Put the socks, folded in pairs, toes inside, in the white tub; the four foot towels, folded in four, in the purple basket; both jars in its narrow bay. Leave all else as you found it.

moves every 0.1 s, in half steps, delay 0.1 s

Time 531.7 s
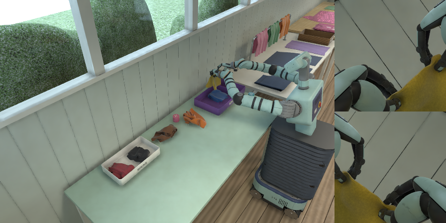C536 R603758743443582509430446547005t516534603i518552605m503552605e717753728 L588758725482582555558554439006t514466603i518448605m504446605e617745613

R468506529506500509500 L466506529508500508500
R473508524506500507500 L471506524508500506500
R478508518503500505500 L478508518505500505500
R485508514503502505500 L485508512
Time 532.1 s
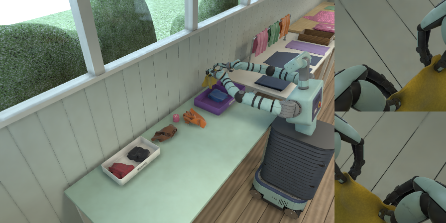C536 R596760750439578512433440545005t516534603i518552605m503552605e710752723 L579760732478578559555560442006t514466603i517448605m504446605e623746622

R490510509 L489510507
R495514505 L493514504502498501500
R497520503 L497522503
R497528503500500500500 L497526503501500502500
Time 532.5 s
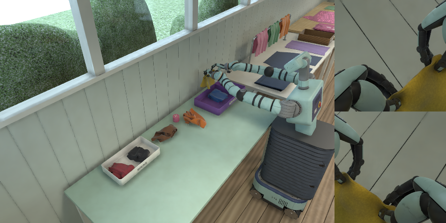C536 R593762753437576514435438544004t516534603i518552605m503552605e707752719 L576762735477577560554561443006t514466602i517448605m504446605e626747626

R499530502 L498530501
R502528499 L499528498
R501518498 L501518498
hold
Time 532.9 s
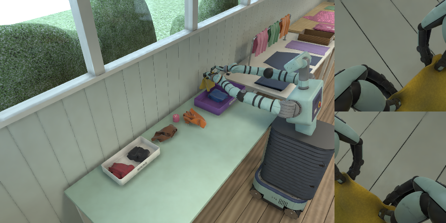C536 R592769753437577514435439544005t516534603i518552605m503552605e705755718 L575769736477576560554562443006t514466602i517448605m504446605e628750628

hold
hold
hold
hold
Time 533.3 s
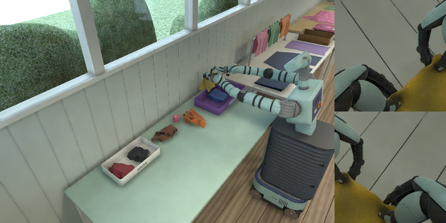C536 R591769753437577514435439544005t516534603i518552605m503552605e705755717 L575769736477576560554562443006t514466602i517448605m504446605e629751629

R503498497 L505498495
R505498495
hold
hold
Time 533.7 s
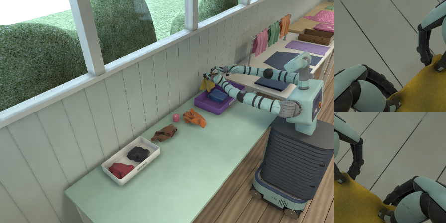C536 R592769753437577514435439544005t516534603i518552605m503552605e705755718 L575769735476576560554562443006t514466602i517448605m504446605e628751628

hold
hold
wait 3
R505506497 L505508495
R507516494 L506516492
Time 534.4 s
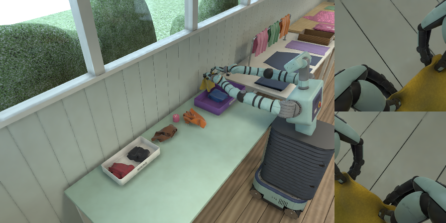C536 R592769753437577514435439544005t516534603i518552605m503552605e705755718 L576769735477576560554562443006t514466602i517448605m504446605e628751628

R509520494 L508518492499500498500
R510518491499500498500 L510518491
R512516491e510506508 L512518489498500501500
R512518489498500499500e511508510 L512516489498500499500
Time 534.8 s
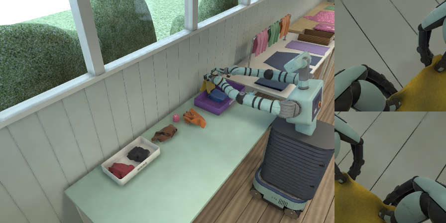C536 R593773752438577514434439545005t516534603i518552605m503552605e707758719 L577773734477577560555561443006t514466602i517448605m504446605e626754626

R513516488 L513516488e490508486
R515516488498500499500 L515518486498500499500
R517516487497500497500 L517514485498500499500
R519516485 L519516485497500497500
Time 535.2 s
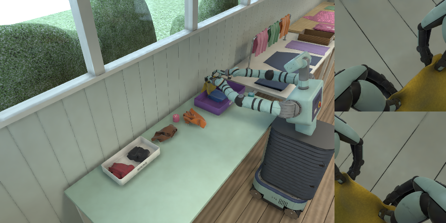C536 R595776750438578513434440546005t516534603i518552605m503552605e711761721 L579777732478578559555560442006t514466602i517448605m504446605e624756622

R520516482499500496500 L518514483497500497500
R522514482497500495500 L522516480497500497500
R524514479497498495500 L524514479497500495500
R525514479497498495500 L525514477495502495500
